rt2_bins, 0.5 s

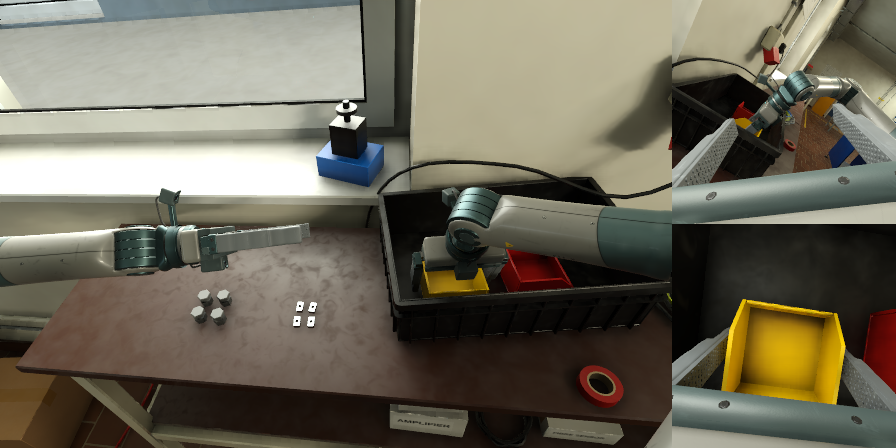R 630 -255 27, 28 3 -96, 13 -99 1, 128. L 542 8 249, 18 -98 0, -73 -14 67, 128. Camera 108 -147 684, 71 15 -68, 12 -99 -9

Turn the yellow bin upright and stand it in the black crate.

0 129 128 164 128 128 128 1 128 128 128 128 128 128 1
